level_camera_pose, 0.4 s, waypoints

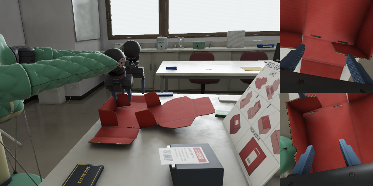R -85 285 925, 8 88 46, 99 -1 -16, 54. L -43 291 1058, 0 100 0, -99 0 16, 89. Base. Camera 1142, -1 28 96, 100 3 0
R479571481508588546599499484054 L489573514500600500401500516089 B500500500

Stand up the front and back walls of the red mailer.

R463568475507588546599500484034 L489574514500600500401500516089
